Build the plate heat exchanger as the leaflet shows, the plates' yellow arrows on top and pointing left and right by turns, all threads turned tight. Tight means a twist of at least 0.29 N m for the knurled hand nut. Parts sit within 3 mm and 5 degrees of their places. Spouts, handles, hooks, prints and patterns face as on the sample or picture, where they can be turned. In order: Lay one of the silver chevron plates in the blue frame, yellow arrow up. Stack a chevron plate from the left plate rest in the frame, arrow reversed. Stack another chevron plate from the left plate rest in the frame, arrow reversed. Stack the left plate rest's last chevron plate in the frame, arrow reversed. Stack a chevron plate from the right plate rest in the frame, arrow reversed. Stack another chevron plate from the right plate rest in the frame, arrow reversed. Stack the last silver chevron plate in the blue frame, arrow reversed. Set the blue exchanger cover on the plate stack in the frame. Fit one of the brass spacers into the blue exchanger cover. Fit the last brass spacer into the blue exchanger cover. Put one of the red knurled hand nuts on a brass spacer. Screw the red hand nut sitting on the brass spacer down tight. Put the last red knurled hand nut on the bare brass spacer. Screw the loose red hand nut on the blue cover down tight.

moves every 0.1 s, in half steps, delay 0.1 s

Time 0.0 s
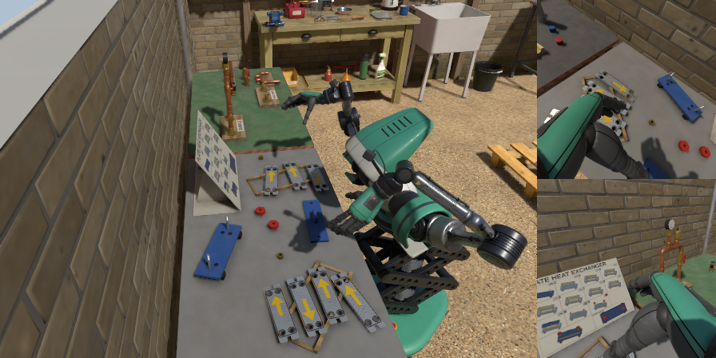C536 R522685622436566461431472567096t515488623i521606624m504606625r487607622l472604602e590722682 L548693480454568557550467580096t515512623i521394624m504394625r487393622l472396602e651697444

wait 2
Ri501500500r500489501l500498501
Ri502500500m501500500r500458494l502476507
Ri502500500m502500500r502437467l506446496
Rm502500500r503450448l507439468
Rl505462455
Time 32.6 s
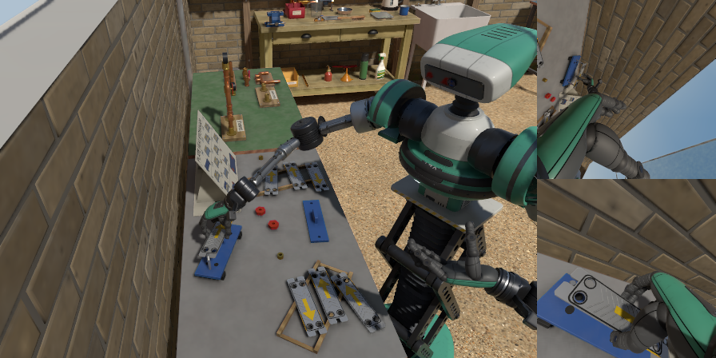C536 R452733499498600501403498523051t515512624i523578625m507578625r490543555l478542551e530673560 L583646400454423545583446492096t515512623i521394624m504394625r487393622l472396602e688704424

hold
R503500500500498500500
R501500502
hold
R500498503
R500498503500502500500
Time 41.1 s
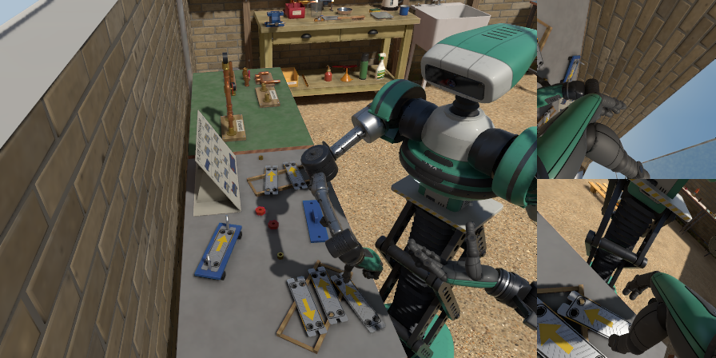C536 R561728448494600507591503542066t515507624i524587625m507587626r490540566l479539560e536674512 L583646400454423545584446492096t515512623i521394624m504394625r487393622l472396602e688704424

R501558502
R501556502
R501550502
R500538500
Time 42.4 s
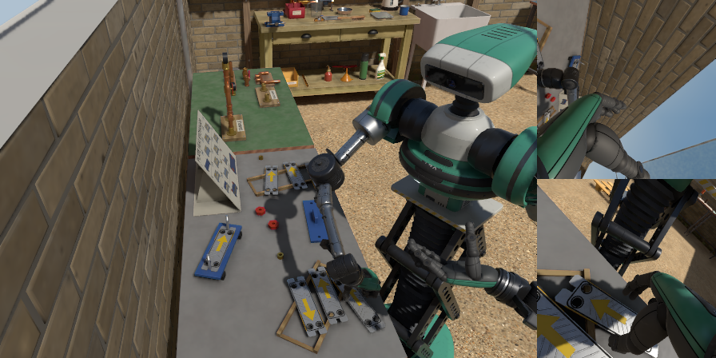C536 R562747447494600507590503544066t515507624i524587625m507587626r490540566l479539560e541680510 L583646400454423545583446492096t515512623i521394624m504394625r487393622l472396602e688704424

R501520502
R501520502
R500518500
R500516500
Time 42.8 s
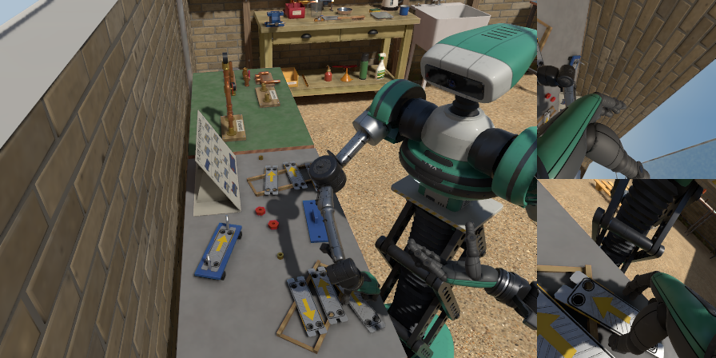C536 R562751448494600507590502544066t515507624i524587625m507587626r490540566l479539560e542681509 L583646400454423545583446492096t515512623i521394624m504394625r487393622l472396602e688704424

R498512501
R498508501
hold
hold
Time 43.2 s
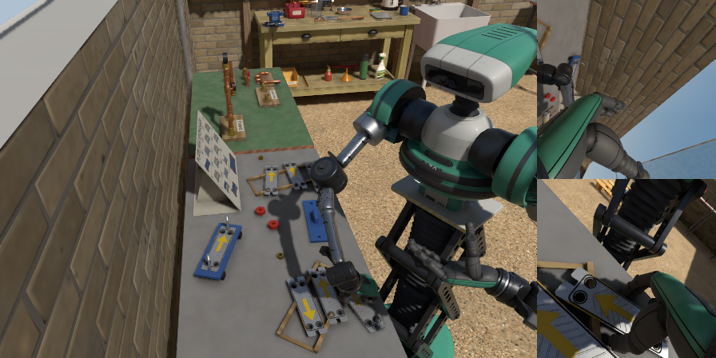C536 R562753448494600507590502544066t515507624i524587625m507587625r490540566l479539560e543682509 L583646400454423545583446492096t515512623i521394624m504394625r487393622l472396602e688704424

hold
Rt500505500i500495500m500495500
hold
Rt500505500i500495500m500495500
Rt500504500i500495500m500495500
Rt500504500i500495500m500495500
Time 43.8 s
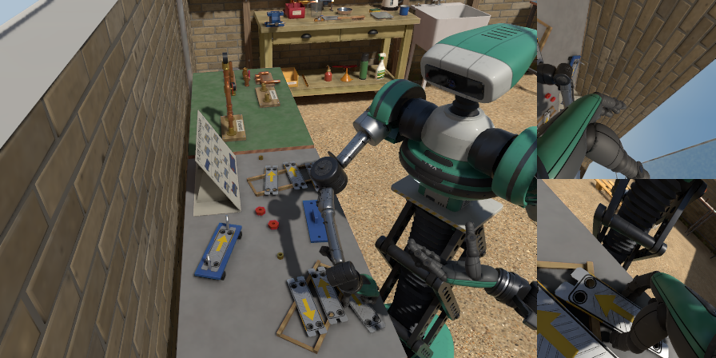C536 R562753448494600507590502544057t515511624i524582625m507583625r490540566l479539560e543682509 L583646400454423545583446492096t515512623i521394624m504394625r487393622l472396602e688704424

Rt500499500i500499500m500495500
Rt500503500i500499500m500499500
Rt500509499i500497500m500498499r500500498l500500498
Rt501514499i499495500m500496499r500500497l501500497
hold
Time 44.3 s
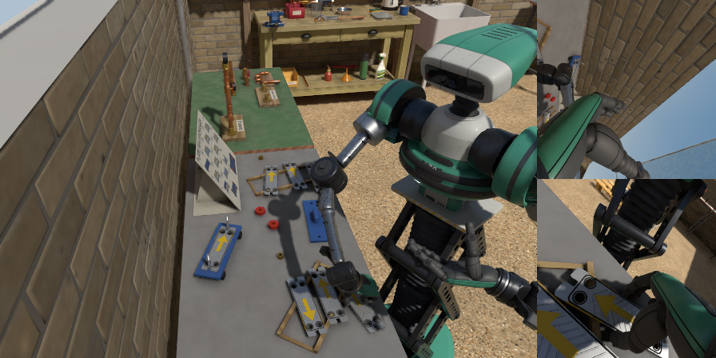C536 R562753448494600507590502544053t515513624i524580625m507580625r490540565l478539559e543682509 L583646400454423545583446492096t515512623i521394624m504394625r487393622l472396602e688704424

Ri499493499m499493499r500500497l501501497
Rr500500497
Rt500512499l500500498
Rr500500497l500500498
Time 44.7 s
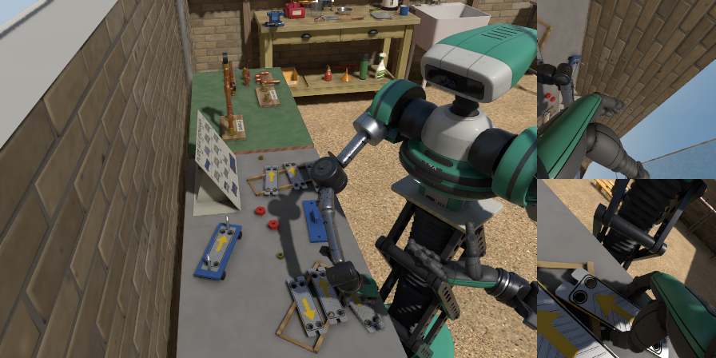C536 R562753448494600507590502544052t515513624i523579625m506579626r490540561l479540555e543682509 L583646400454423545583446492096t515512623i521394624m504394625r487393622l472396602e688704424

hold
R500494500r500501497l500501498
R500486500
R500472500
R500456500r499501498l500501499
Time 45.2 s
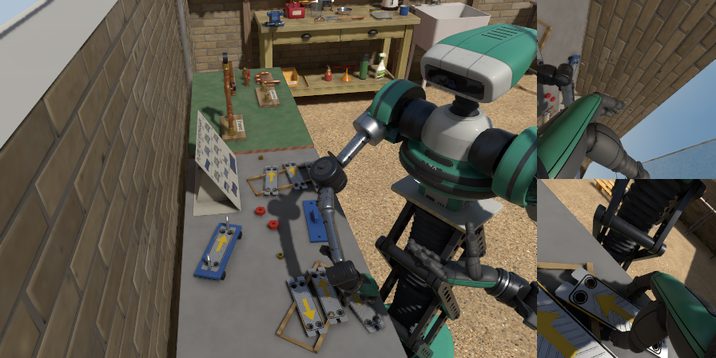C536 R562752448494600507590502544052t515513625i523579625m506579626r491541558l479540553e542682509 L583646400454423545583446492096t515512623i521394624m504394625r487393622l472396602e688704424

R500440500e479474506
R500428500
R499422498
R500422500500502500500
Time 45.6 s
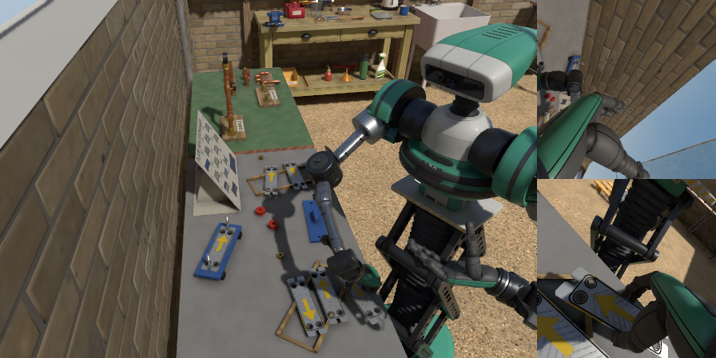C536 R562741447494600506590503544052t515513625i523579625m506579626r490542556l478541552e539677511 L583646400454423545584446492096t515512623i521394624m504394625r487393622l472396602e688703425

R493430503500508500500
R481442508500518500500
R466460515500532500500
R454478522499546498500
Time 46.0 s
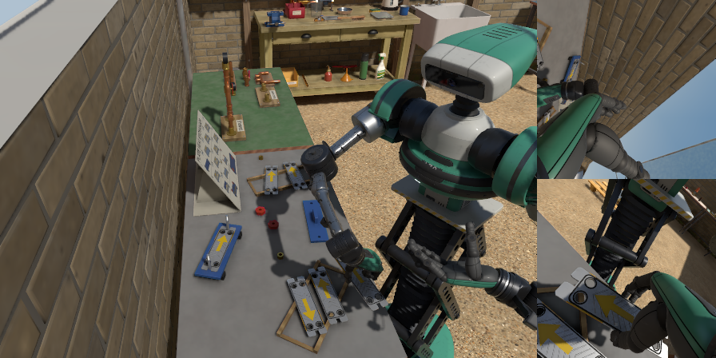C536 R560726448494600506592503539052t515513625i523579625m506579626r490542556l478541552e535673514 L583646400454423545584446492096t515512623i521394624m504394625r487393622l472396602e688704425

R445492527499556498500
R437498530499562498500e473498578
R436498532499564498500
R436500532499564498500
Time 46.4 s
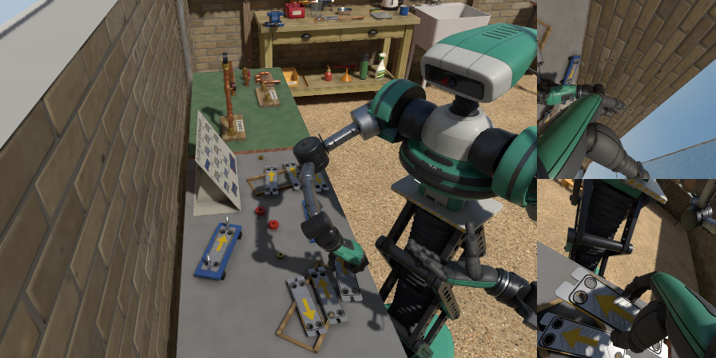C536 R551723452496600508600503508052t515513625i523579625m506579626r490542556l478541552e529673527 L583646400454423545583445492096t515512623i521394624m504394625r487393622l472396602e688704425

R437500530499564498500
R437500530497564500500
R436498532498564501500
R436498532498564501500
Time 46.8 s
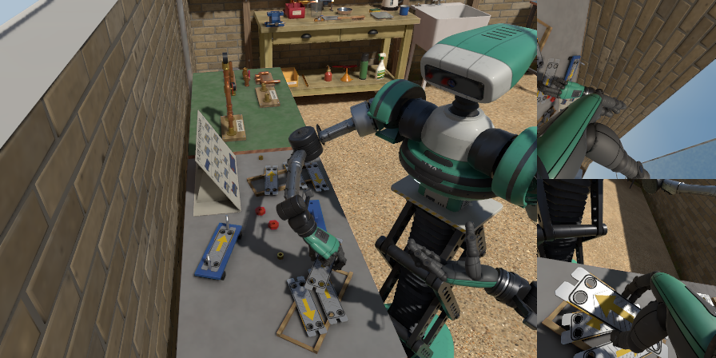C536 R537724459501600508592502462052t515513625i523579625m506579626r490542556l478541552e527673544 L583646400454423545583445492096t515512623i521394624m504394625r487393622l472396602e688704424

R434500530497564500500e504484572
R436500532497564500500
R436498532498562501500
R438500532498562501500
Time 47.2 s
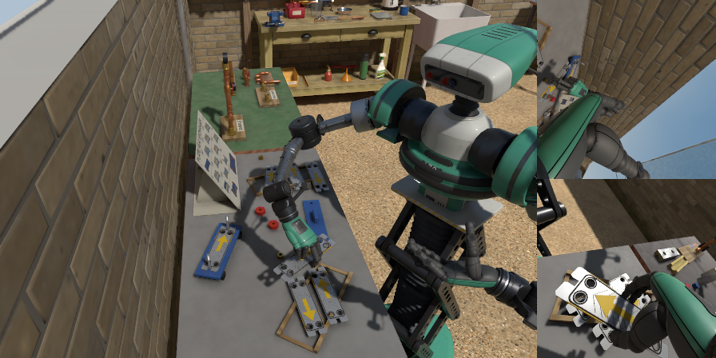C536 R524724465504600506565502424052t515513625i523579625m506579626r490542556l478541552e528670559 L583646400454423545583446492096t515512623i521394624m504394625r487393622l472396602e688704425

R437500530498564501500
R437500530498564501500
R437500530500564503500
R438498532500564503500
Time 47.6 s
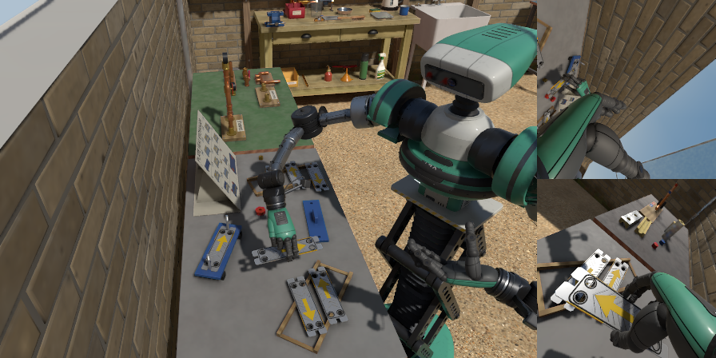C536 R511724471505600503525501403052t515513625i523579625m506579626r490542556l478541552e530667571 L583646400454423545583445492096t515512623i521394624m504394625r487393622l472396602e688704425

R438498532498564501500
R437500530498564501500
R439500529500564503500
R439498529500564503500
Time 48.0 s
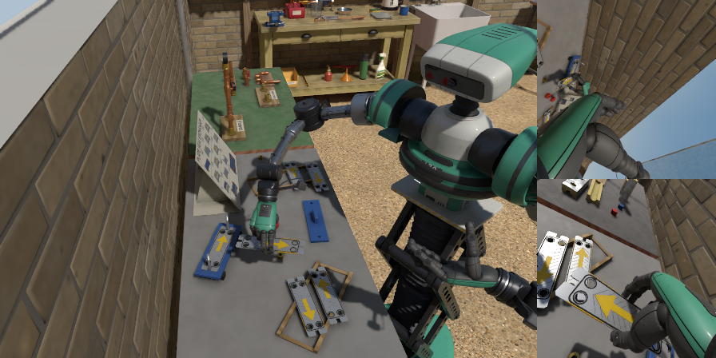C536 R496724479505600500473501404052t515513625i523579625m506579626r490542556l478541552e533663578 L583646400454423545583446492096t515512623i521394624m504394625r487393622l472396602e688704425

R437498530500564503500
R437498530500564503500e498494501
R437500530500564503500
R437500530501564502500
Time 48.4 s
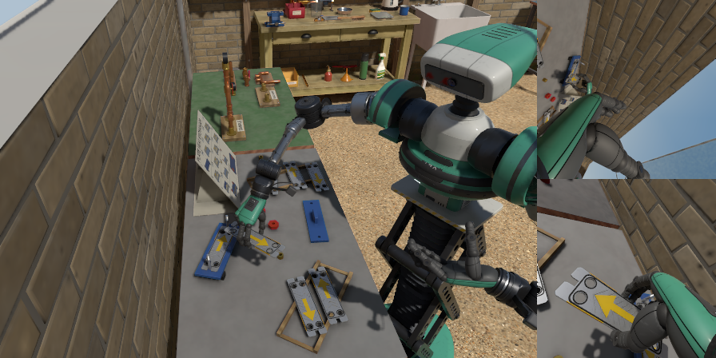C536 R484724484503600499437501422052t515513625i523579625m506579626r490542556l478541552e533662580 L583646400454423545583446492096t515512623i521394624m504394625r487393622l472396602e688704425

R439500529501564502500
R439500529501566502500
R437498528501566502500
R436498529501564502500
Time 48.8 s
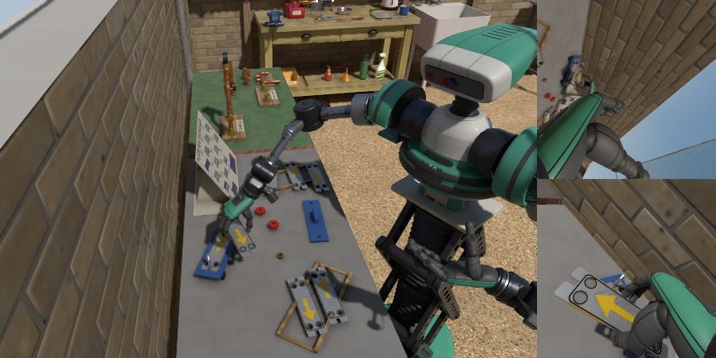C536 R469724491501600498407500463052t515513625i523579625m506579626r490542556l478541552e532664576 L583646400454423545583446492096t515512623i521394624m504394625r487393622l472396602e688704424

R440502528504562502500
R446508526503556500500
R458514518501546502500
R472522513501532502500
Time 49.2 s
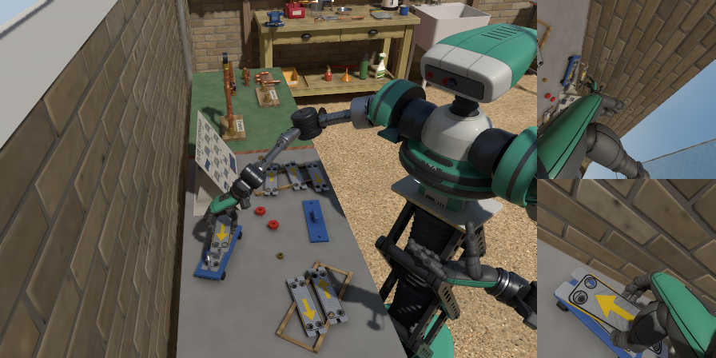C536 R457724497500600499400500506052t515513625i523579625m506579626r490542556l478541552e529668567 L583646400454423545583445492096t515512623i521394624m504394625r487393622l472396602e688704424

R485524507503518500500e495506475
R494520505e498502488
R498512501500502500500e500500497
hold
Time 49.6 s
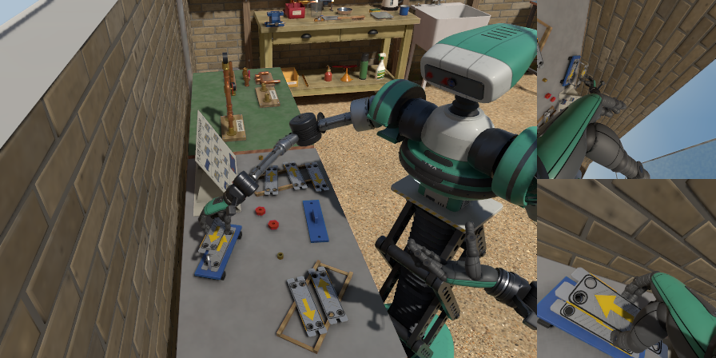C536 R452729499499600501402499522052t515513625i523579625m506579626r490542556l478541552e528670562 L583646400454423545583445492096t515512623i521394624m504394625r487393622l472396602e688704425

Rt499513499m501494499r500501499l500500499
hold
hold
R500502500
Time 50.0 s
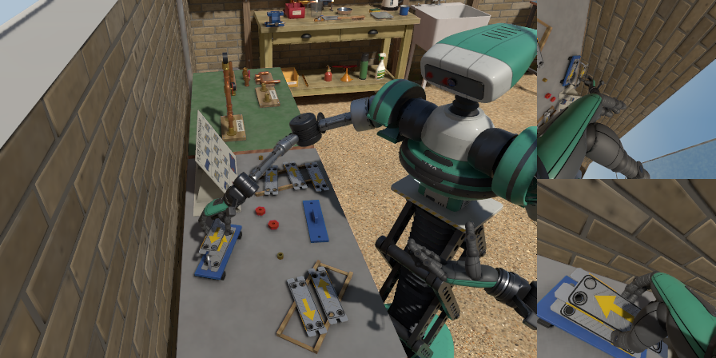C536 R452730499499600500403499522052t514513625i523579625m507579626r490542556l478541551e528670562 L583646400454423545583446492096t515512623i521394624m504394625r487393622l472396602e688704425

R500504500
R502506499501502502500t502513499
R502506499
R500506500
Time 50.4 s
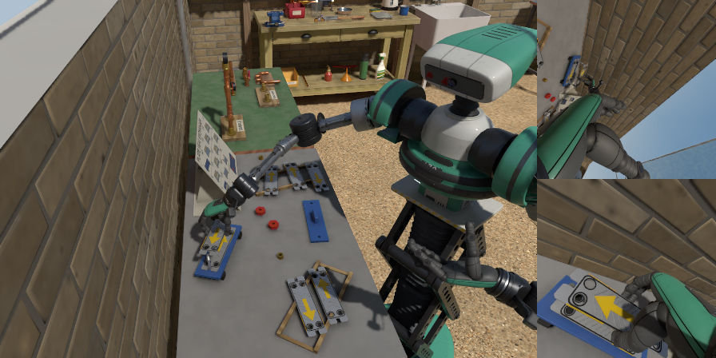C536 R452730499499600500403499522052t513513625i523579625m507580626r490543555l478541551e528670561 L583646400454423545583446492096t515512623i521394624m504394625r487393622l472396602e688704425

R501506502
R501506502
R500506500
R500506500
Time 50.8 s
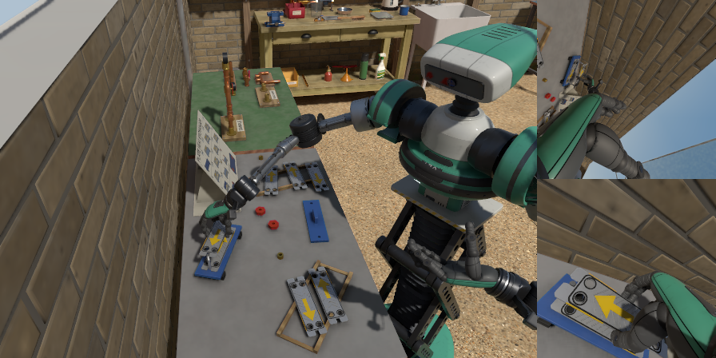C536 R453732499499600501403498523052t514513625i523579625m507579626r490543555l478541551e529671561 L583646400454423545583446492096t515512623i521394624m504394625r487393622l472396602e688704425

R500506500
hold
hold
hold
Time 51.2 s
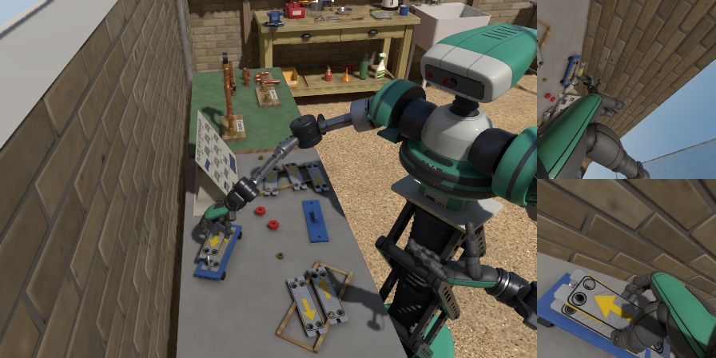C536 R453733499499600501403498523052t514513625i523579625m507579626r490543555l478541551e529671561 L583646400454423545583446492096t515512623i521394624m504394625r487393622l472396602e688704425

hold
R500500500
R501500502500502500500t502513499m499494499
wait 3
R500500500
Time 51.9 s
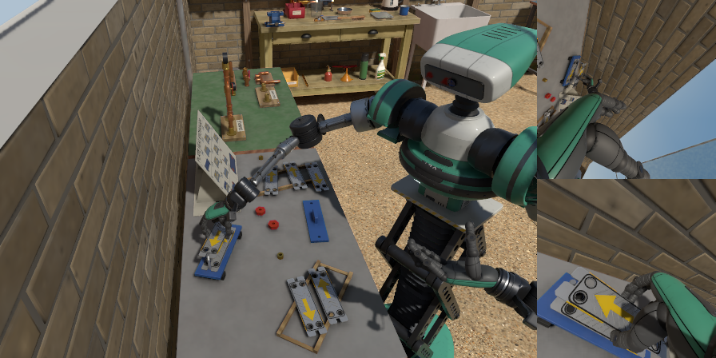C536 R453734499499600501403498524052t515513625i523579625m506579626r490543555l478541551e529671561 L583646400454423545583446492096t515512623i521394624m504394625r487393622l472396602e688704425

hold
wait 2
R500508500
R500520500
R500534500502500499500
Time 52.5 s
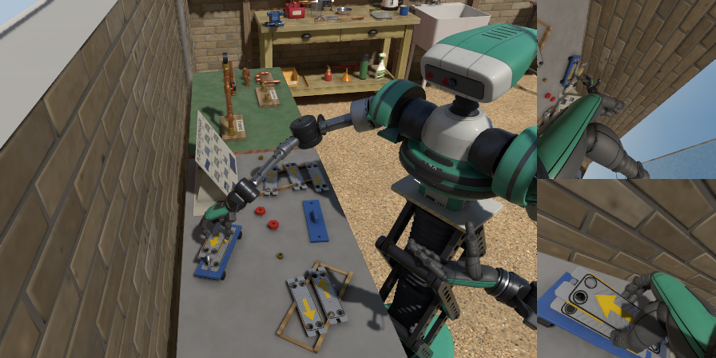C536 R453735499499600501403498524052t515513625i523579625m506579626r490543555l478541551e529672560 L583646400454423545583446492096t515512623i521394624m504394625r487393622l472396602e688704425

R500542500503500497500
R500544500
R500540500502498499500
R500528500
